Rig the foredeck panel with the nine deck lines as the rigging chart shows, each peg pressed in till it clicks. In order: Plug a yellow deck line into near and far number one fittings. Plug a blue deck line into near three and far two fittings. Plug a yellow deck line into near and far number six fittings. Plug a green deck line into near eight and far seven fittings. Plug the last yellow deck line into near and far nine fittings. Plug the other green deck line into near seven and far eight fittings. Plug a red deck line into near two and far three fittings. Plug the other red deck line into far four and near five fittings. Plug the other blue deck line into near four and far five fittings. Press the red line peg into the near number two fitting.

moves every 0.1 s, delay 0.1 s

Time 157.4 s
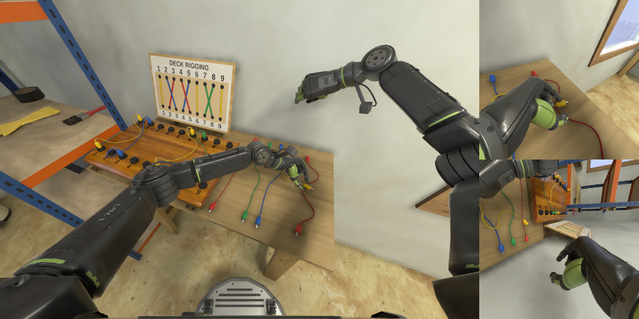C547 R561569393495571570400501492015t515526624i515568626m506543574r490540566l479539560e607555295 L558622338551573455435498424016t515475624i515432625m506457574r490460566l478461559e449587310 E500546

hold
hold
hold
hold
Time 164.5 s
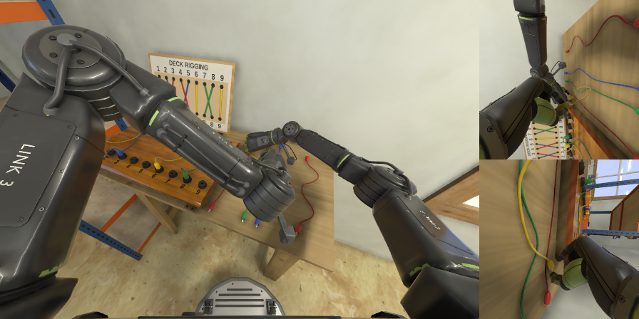C547 R515625391478570567405500468015t515526624i515568626m506543574r490540566l479539560e583584304 L513594328459569560417500444002t520465624i519441625m506455563r490457556l478458551e450523308 E500546

R499507499
R499502499
hold
hold
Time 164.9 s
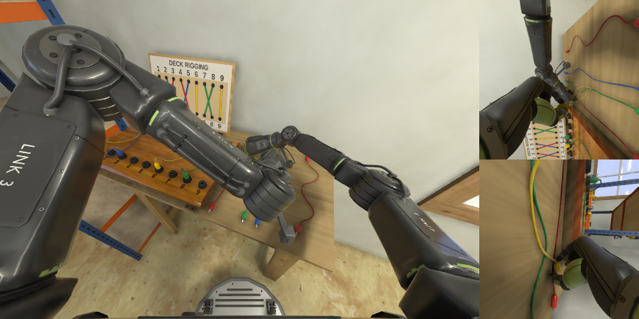C547 R514629391477570567405500468015t514526624i515568626m506543574r490540566l479539560e582586304 L513594328459569560417500444002t519465624i519441625m506455563r490457556l478458551e450523308 E500546

R498499498t501504501i501494500
R497499498499499500500
R497499498t501505500i501494500
Rt501506500i501493500
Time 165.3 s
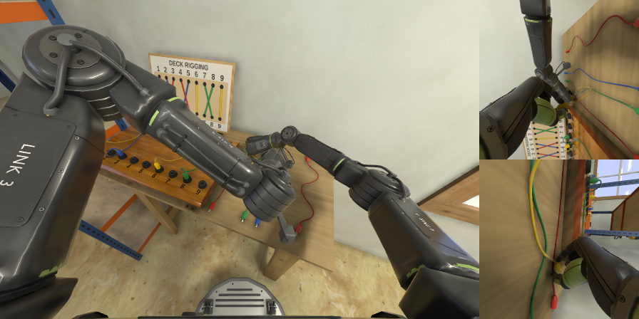C547 R514629391477571567405500468012t514527625i515565626m506543574r490540566l479539560e581586304 L513594328459569560417500444002t519465624i519441625m506455563r490457556l478458551e450523308 E500546

Rt500506500i500493500
Rt500505500i500493500
Rt500502499i500496499 L499499500
Rt501512497i502486496m500500499r500500499l500500499
